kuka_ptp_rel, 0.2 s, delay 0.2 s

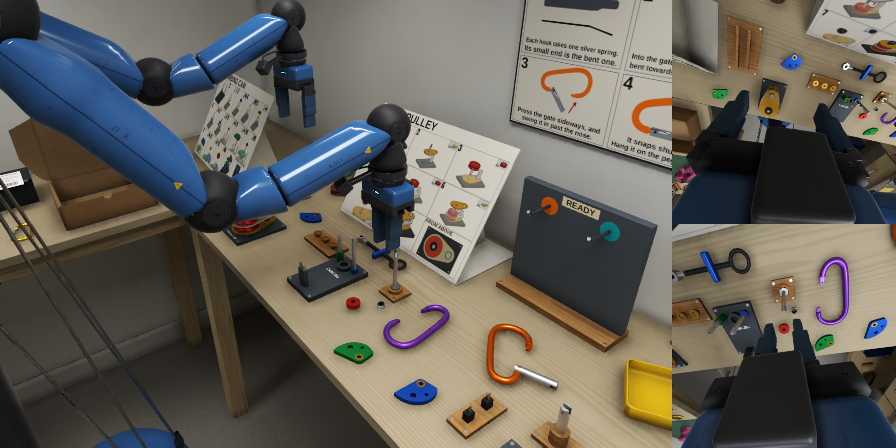R joints 16 30 79 0 -109 -11, 586 -356 137, 0 0 -100, -8 -100 0, 26. L joints -17 52 64 0 -115 17, 665 35 271, 0 0 -100, 0 -100 0, 94. Torso joints 805. Base. Camera -1 -965 652, 53 69 -49, 78 -63 -4

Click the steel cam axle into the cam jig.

R: PTP_REL {A1 0.00, A2 0.61, A3 -0.84, A4 -0.01, A5 0.27, A6 0.00}
L: PTP_REL {A1 0.01, A2 -0.12, A3 0.32, A4 0.01, A5 -0.16, A6 -0.01}
